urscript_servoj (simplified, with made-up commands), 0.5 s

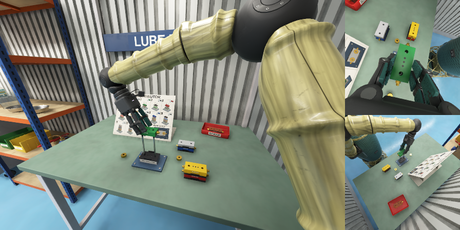R joints 144 -1 58 87 -37 -102 -13, 598 115 196, -13 -48 -87, -97 25 0, 44. Torso joints 408. Base. Camera 143 -3 435, 93 -2 -38, -3 -100 0
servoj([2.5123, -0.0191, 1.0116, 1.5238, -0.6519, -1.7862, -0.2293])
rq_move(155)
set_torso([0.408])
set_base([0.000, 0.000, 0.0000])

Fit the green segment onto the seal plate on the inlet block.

servoj([2.5085, -0.0227, 1.0071, 1.5295, -0.6528, -1.7787, -0.2257])
rq_move(180)
set_base([0.000, 0.000, 0.0001])
